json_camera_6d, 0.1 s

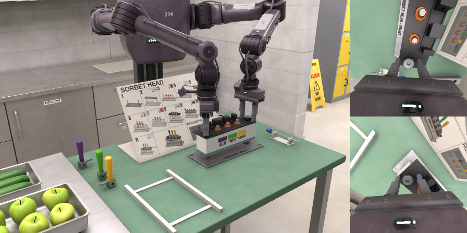R 112 50 1221, 2 93 36, 6 -36 93, 44. L 292 1 1335, 2 93 36, -68 -25 69, 44. Base. Camera 604, -2 -93 -36
{"right": {"position": [0.112, 0.050, 1.221], "rotation": [-0.998, -0.004, 0.060, 0.057, -0.357, 0.932], "gripper": 0.044}, "left": {"position": [0.292, 0.001, 1.335], "rotation": [-0.736, 0.253, -0.628, -0.676, -0.250, 0.693], "gripper": 0.044}, "base": [0.000, 0.000, 0.000]}

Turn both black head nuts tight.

{"right": {"position": [0.111, 0.049, 1.221], "rotation": [-0.926, 0.150, -0.348, -0.378, -0.323, 0.868], "gripper": 0.044}, "left": {"position": [0.291, 0.001, 1.335], "rotation": [-0.373, 0.336, -0.865, -0.928, -0.116, 0.355], "gripper": 0.044}, "base": [0.000, 0.000, 0.000]}
